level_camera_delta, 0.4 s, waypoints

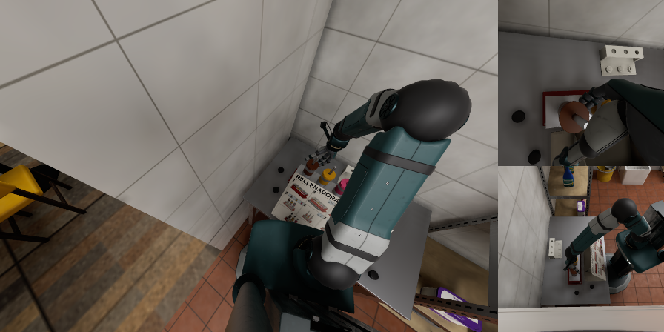R 319 690 435, -59 80 -8, 79 60 13, 92, tips 15 -6 124, 24 101 125, 6 101 126. Base. Camera 931, 0 86 51, 100 0 0

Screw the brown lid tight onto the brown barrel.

R497502508499606502486t500501500i499496500m500493500 B500500500
